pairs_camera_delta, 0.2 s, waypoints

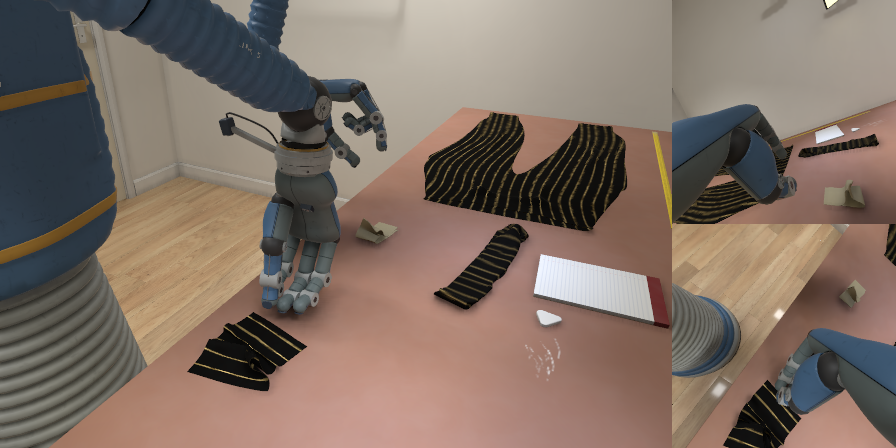R -104 117 811, -28 94 -19, 32 27 91, 0, tips 25 65 197, 37 84 200, 7 83 199, -22 84 194. L 67 -169 1101, 50 85 16, -83 43 35, 25, tips 26 -39 198, 28 -110 200, 11 -70 120, -19 -65 107. Camera 521, 0 -89 -46

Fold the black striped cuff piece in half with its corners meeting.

R: position x=+0 y=-3 z=-1 rotation rx=+0.9 ry=+0.4 rz=-0.2 thumb thumb_x=+1 thumb_y=-3 thumb_z=+0 index index_x=+0 index_y=+3 index_z=+0 middle middle_x=+0 middle_y=+4 middle_z=+0 ring ring_x=+0 ring_y=+5 ring_z=+1 | L: position x=+0 y=+0 z=+0 grip=-1 thumb thumb_x=+0 thumb_y=+0 thumb_z=+0 index index_x=+0 index_y=+0 index_z=+0 middle middle_x=+0 middle_y=+0 middle_z=+0 ring ring_x=+0 ring_y=+0 ring_z=+0
